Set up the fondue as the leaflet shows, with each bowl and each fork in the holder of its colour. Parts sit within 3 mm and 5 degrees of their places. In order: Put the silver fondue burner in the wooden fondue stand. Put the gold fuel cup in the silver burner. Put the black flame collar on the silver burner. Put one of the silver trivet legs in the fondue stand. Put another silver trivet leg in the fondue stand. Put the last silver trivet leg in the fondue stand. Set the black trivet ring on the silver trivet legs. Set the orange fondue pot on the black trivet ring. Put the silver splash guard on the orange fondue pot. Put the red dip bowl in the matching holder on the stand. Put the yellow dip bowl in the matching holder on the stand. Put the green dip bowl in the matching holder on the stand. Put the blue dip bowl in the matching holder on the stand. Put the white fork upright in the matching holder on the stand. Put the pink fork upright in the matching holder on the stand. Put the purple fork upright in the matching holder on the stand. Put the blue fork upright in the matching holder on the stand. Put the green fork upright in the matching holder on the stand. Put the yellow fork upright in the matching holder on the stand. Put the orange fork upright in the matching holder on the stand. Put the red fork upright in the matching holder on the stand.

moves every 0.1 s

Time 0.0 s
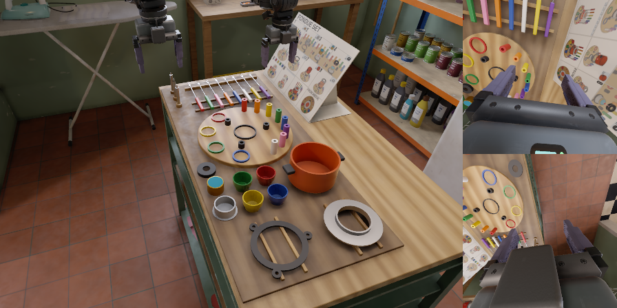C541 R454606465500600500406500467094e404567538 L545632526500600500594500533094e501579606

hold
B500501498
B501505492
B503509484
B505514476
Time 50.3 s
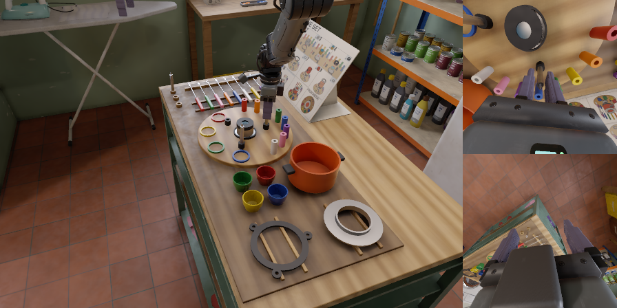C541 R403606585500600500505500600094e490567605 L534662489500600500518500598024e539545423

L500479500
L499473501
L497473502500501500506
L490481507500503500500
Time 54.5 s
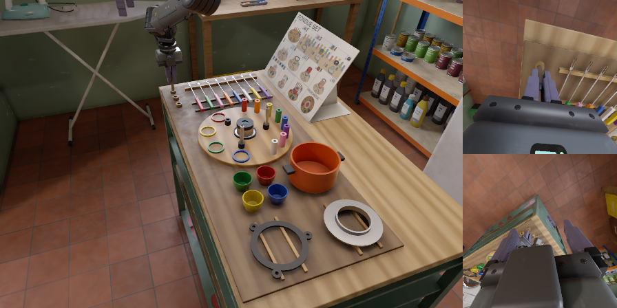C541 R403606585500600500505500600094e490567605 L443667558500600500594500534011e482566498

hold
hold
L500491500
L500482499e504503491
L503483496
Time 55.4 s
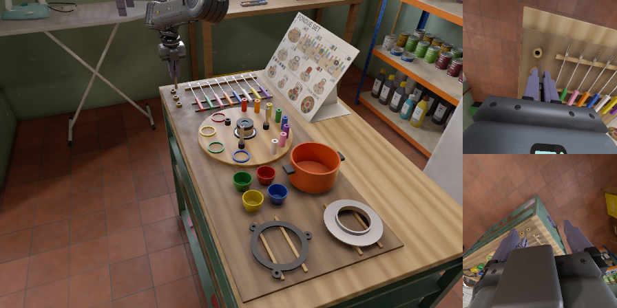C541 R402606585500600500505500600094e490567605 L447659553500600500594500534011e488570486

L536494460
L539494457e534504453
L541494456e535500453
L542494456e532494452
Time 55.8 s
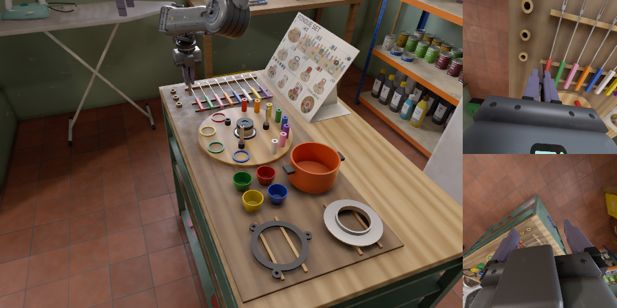C541 R403606585500600500505500600094e490567605 L466656532500600500594500534011e502572466

L540493456e530489452
L540493456e528483451
L541494456e526477451
L540494457e524472453
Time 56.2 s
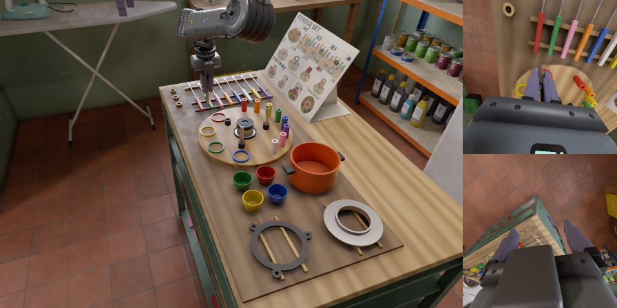C541 R403606585500600500505500600094e490567605 L484653513500600500594500534011e514564444

L537494460
L530495467
L523497474
L515501483
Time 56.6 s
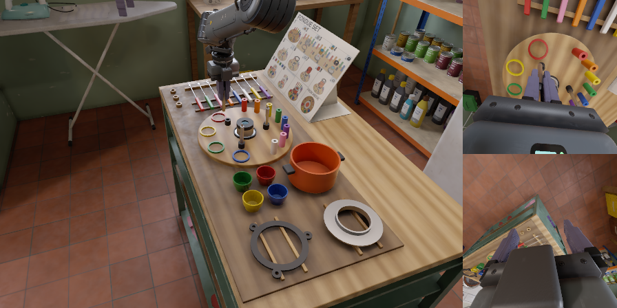C541 R403606585500600500505500600094e490567605 L497651498500600500594500534011e521552428

L509505490
L503507496
L501508499
L500506501
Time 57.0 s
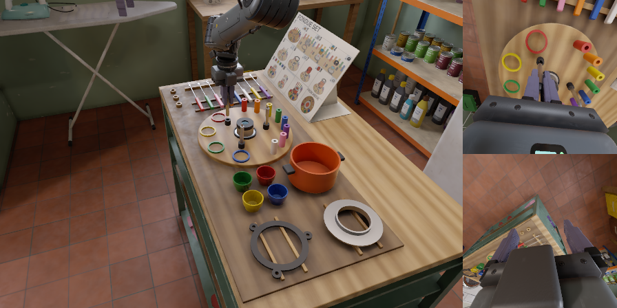C541 R403606585500600500505500600094e490567605 L500654495500600500594500534011e522550427

hold
hold
hold
L500504500
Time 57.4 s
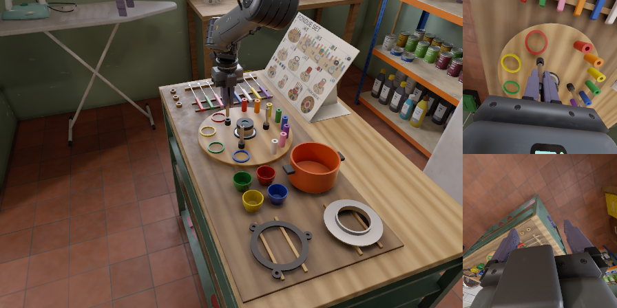C541 R403606585500600500505500600094e490567605 L500655495500600500594500534011e522550427

L500508500
L500509500
L500508500
L500505500
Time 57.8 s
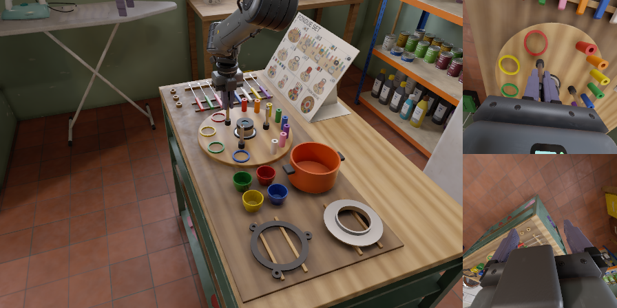C541 R403606585500600500505500600094e490567605 L500658495500600500594500534011e522551428

hold
hold
hold
L500504500
L500508500
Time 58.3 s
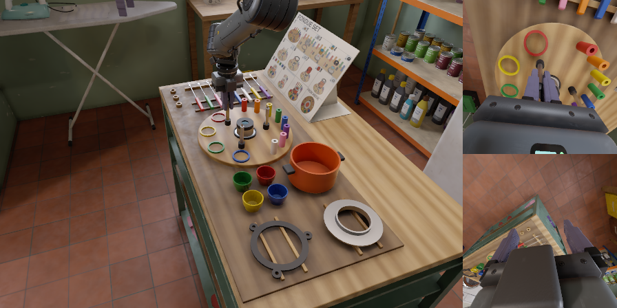C541 R403606585500600500505500600094e490567605 L500659495500600500594500534011e522552428

L500509500
L500507500500500500513
L500504500
hold
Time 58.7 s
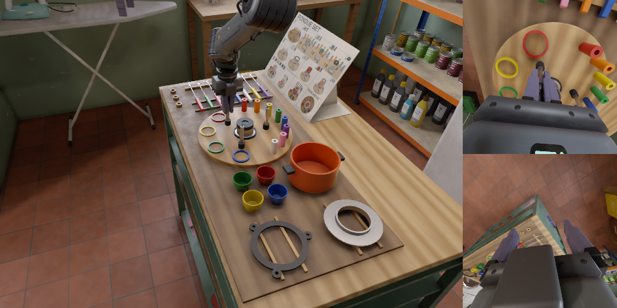C541 R403606585500600500505500600094e490567605 L500662495500600500594500534011e522553430

hold
hold
hold
hold
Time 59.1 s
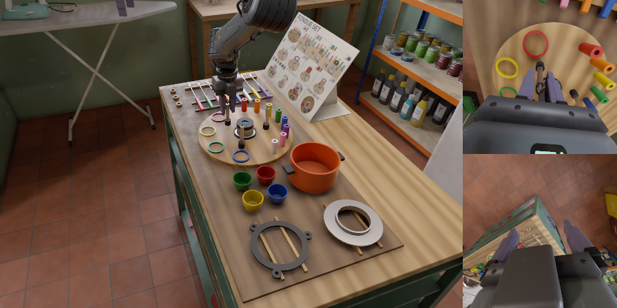C541 R403606585500600500505500600094e490567605 L500662495500600500594500534024e522553430

hold
hold
L500489500
L500477500
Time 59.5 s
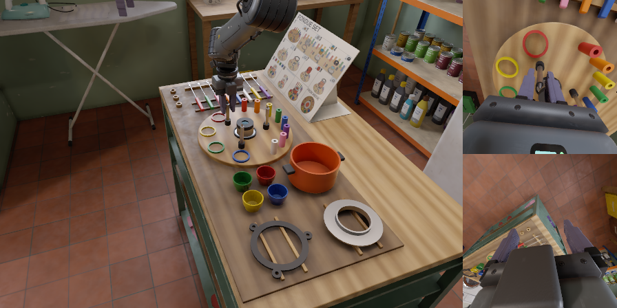C541 R403606585500600500505500600094e490567605 L500661496500600500594500534024e522552429

L500472499
L501473496500499500507
L503480486500494500500
L506488474500489500500e509477482
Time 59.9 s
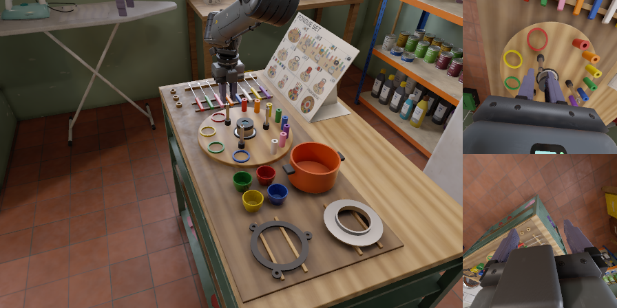C541 R402606585500600500505500600094e490567605 L500649493500600500593500537031e522546424

L510495460500484500500
L513498449500480500500
L514500441500477500500
L515502438500475500500
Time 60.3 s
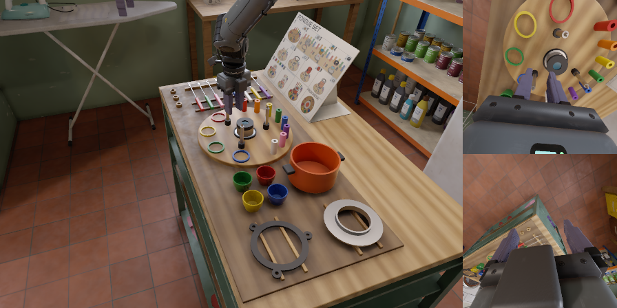C541 R403606585500600500505500600094e490567605 L506648472501600500578500563031e526529413

L515504437500474500500
L515506438500475500500
L515510438500475500500
L516513439500475500500
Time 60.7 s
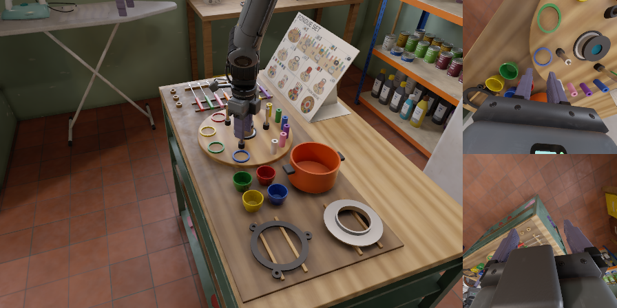C541 R403606585500600500505500600094e490567605 L512651444501600500548499588031e525514408

L516515439500475501500
L515517439499476501500
L515517439499476500500
L515517440500476500500
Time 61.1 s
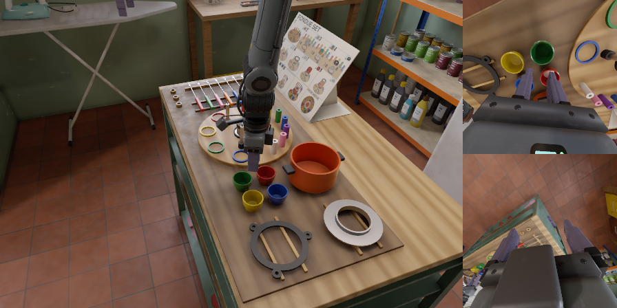C541 R403606585500600500505500600094e490567605 L519658417500600500512500599031e527513408

L515517441500476500500
L515516444500477500500
L512513451499480500500
L510511460499484500500
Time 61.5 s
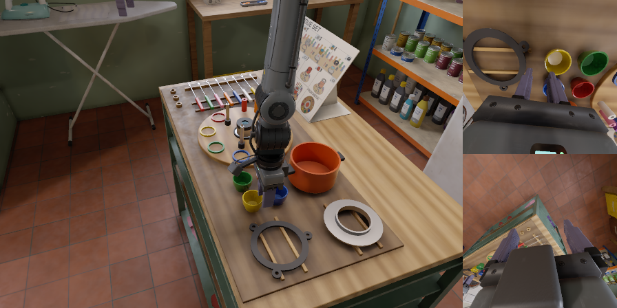C541 R403606585500600500505500600094e490567605 L525665393500600500478500597031e531522410

L506508473500489500500
L504505484500494500500
L501502492499497500500
hold
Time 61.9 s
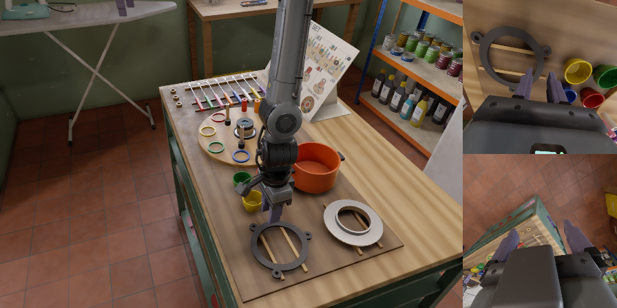C541 R403606585500600500505500600094e490567605 L527668384500600501466500594031e533527413

hold
L499507500
L499515500
L500519502
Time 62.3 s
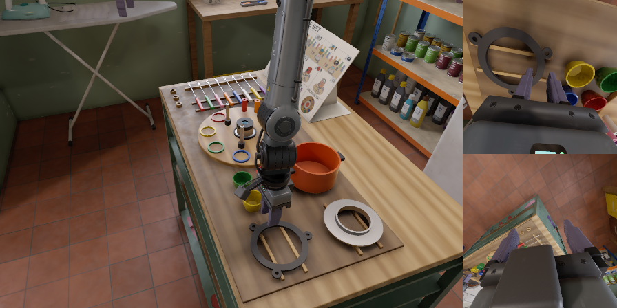C541 R403606585500600500505500600094e490567605 L527670384500600500466500594031e533531414

L500518501
L499517500
L499514500
L500508500
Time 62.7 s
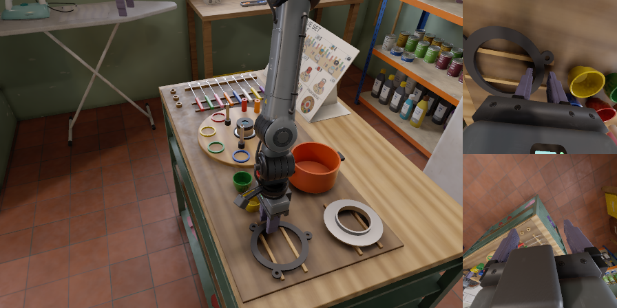C541 R403606585500600500505500600094e490567605 L527678385500600500466500594031e532540419

hold
hold
L500500499500500500469
hold
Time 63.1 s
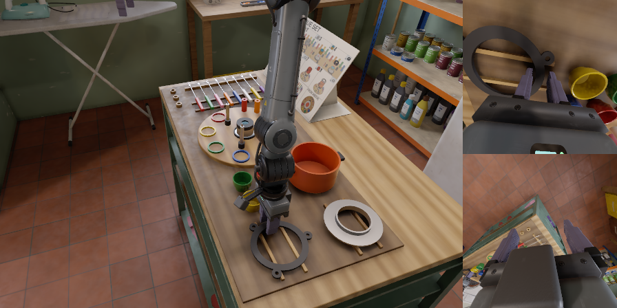C541 R403606585500600500505500600094e490567605 L527679384500600500466500594031e532541420

hold
hold
hold
hold
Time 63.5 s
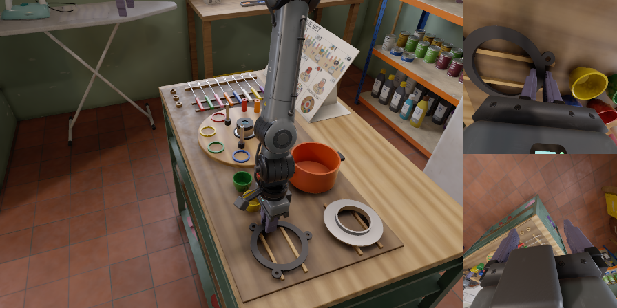C541 R403606585500600500505500600094e490567605 L527679384500600500466500594017e532541420

hold
hold
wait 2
L500490500
L500480501
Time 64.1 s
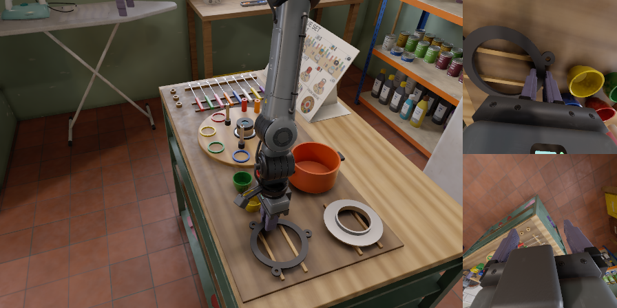C541 R403606585500600500505500600094e490567605 L527676385500600500466500594017e532539419

L500475504
L498476514
L496478529
L493479540
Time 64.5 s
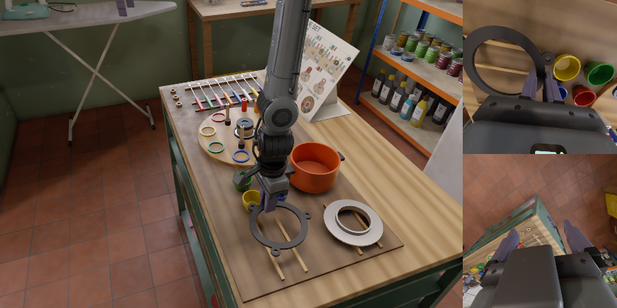C541 R403606585500600500505500600094e490567605 L526666394500600500466500594017e532524411

L492480549
L491480555
L491481558
L491483559
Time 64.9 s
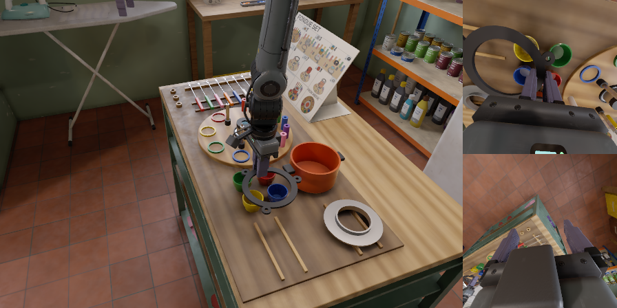C541 R402606585500600500505500600094e490567605 L522657418500600500466500594017e528513408

L492484559
L491485559
L491487559
L491488560
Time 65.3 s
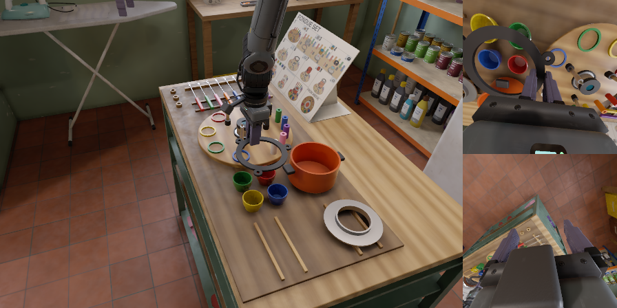C541 R403606585500600500505500600094e490567605 L518651444500600500466500594017e527513408

L491489560
L490490560
L491492560
L491493560
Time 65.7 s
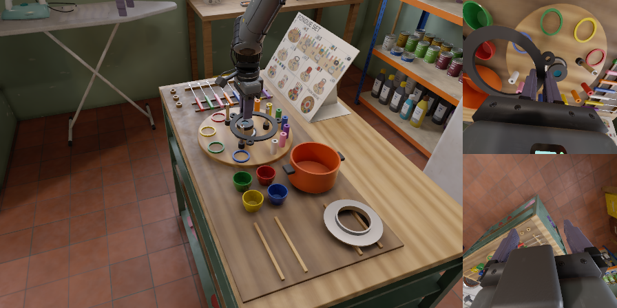C541 R403606585500600500505500600094e490567605 L514647470500600500466500594017e530524411

L491494558
L491495555
L493496546
L495497535
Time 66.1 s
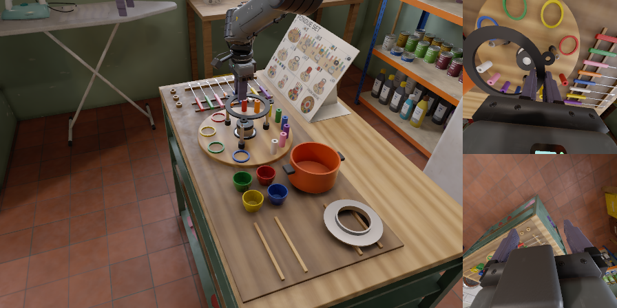C541 R403606585500600500505500600094e490567605 L510645493500600500466500594017e533541420

L496501522
L498504513
L500507506
L501508501
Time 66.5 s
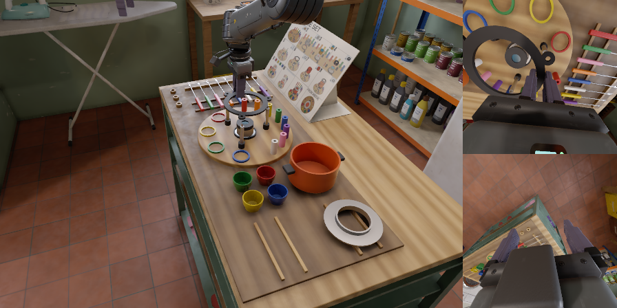C541 R403606585500600500505500600094e490567605 L509648498500600501466500594017e534548425

L500505499
hold
hold
L501505499498500499500
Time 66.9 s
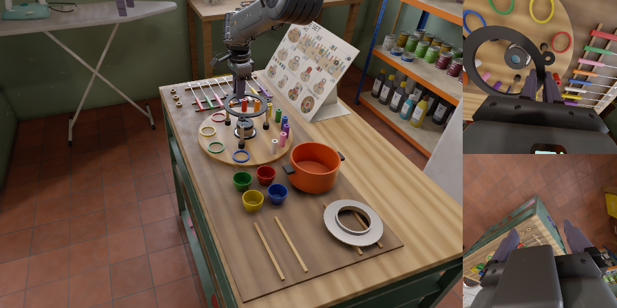C541 R403606585500600500505500600094e490567605 L509649498500600500466500594017e534548425

L501511499e504507506
L501512500
L501510499
L500508499
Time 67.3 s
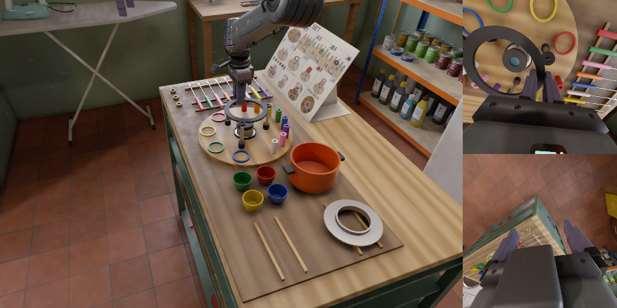C541 R403606585500600500505500600094e490567605 L510654497501600499466501594017e534550427

L500507500
L500504500
L500501500
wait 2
L501501500500500500510
hold
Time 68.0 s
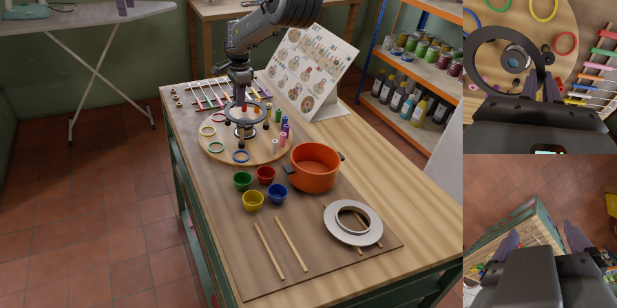C541 R403606585500600500505500600094e490567605 L510655497501600499466501594017e534551428

hold
L500501500
hold
hold
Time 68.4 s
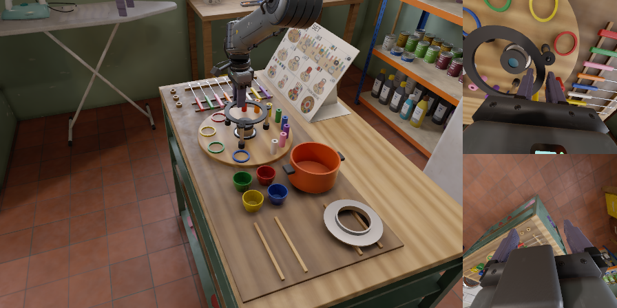C541 R403606585500600500505500600094e490567605 L510656497501600499466501594027e534551428

hold
hold
L500490500
L500482500
L502483496499498500500
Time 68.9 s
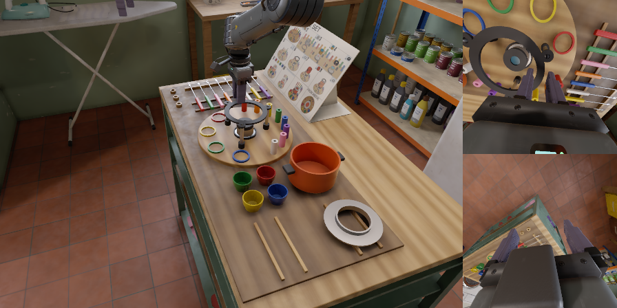C541 R402606585500600500505500600094e490567605 L510651497501600499466501594027e534550427

L505488493500497500500
L512494484500494500500
L516499474500490500500
L524501463500487500500
